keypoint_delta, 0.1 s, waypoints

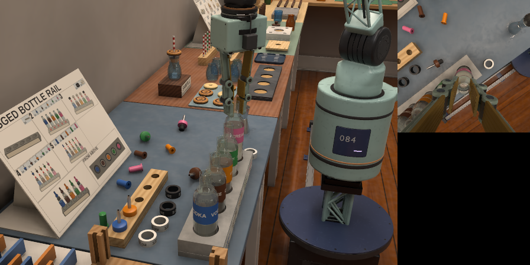R 98 458 1092, 0 100 0, 87 0 50, 26. Base. Camera 665, 0 44 90, 100 0 0

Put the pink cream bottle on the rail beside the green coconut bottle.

R501508500510500508489500495 B500500500
